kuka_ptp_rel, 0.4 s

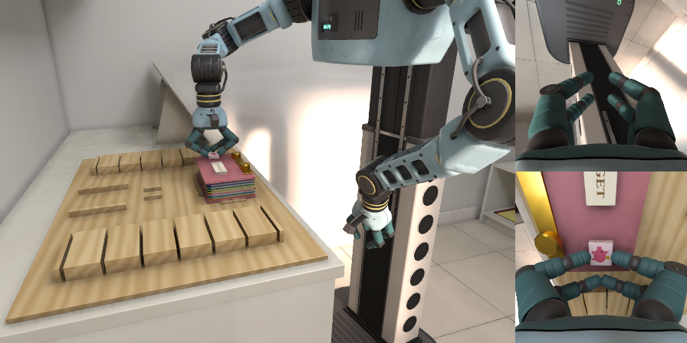R joints 58 52 -85 118 -118 81 -102, 377 -175 858, 1 -1 -100, 98 -19 1, 21, tips 19 -19 109, 19 19 108, -19 6 108, -19 -7 108. L joints 32 45 -114 110 -140 38 3, 74 86 679, -31 -35 -88, 22 -93 29, 19, tips 19 18 131, 19 -18 131, -19 -18 131, -19 18 131. Torso joints 751. Base. Camera 668 664 1140, -42 -84 -34, -89 45 -2

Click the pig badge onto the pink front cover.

R: PTP_REL {A1 -0.53, A2 -0.41, A3 -0.39, A4 -0.80, A5 -0.65, A6 -0.68, A7 -0.11}
R: GRIP(5.4)
L: PTP_REL {A1 0.04, A2 -0.01, A3 -0.01, A4 -0.02, A5 0.09, A6 -0.01, A7 -0.05}
L: GRIP(19.9)
